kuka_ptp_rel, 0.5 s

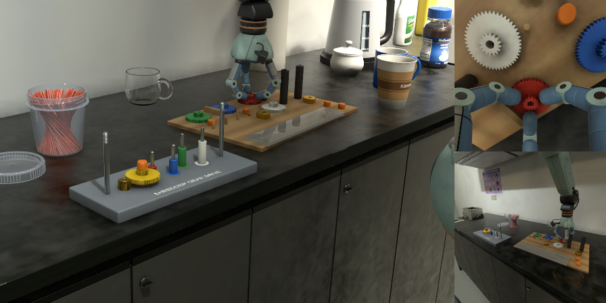R joints 2 51 75 0 46 -33, 591 -27 19, 0 0 -100, 86 51 0, 26, tips 0 -21 132, 19 10 132, -18 10 132. Torso joints 274. Base. Camera -505 1048 447, 69 -64 -34, -67 -74 3

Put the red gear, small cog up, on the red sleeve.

PTP_REL {A1 0.01, A2 0.24, A3 -0.30, A4 0.00, A5 0.07, A6 -0.02}
GRIP(16.3)
SET_thumb({thumb_x 0.0, thumb_y 4.7, thumb_z 0.2})
SET_index({index_x -4.4, index_y -1.3, index_z 0.0})
SET_middle({middle_x 4.1, middle_y -2.1, middle_z -0.1})
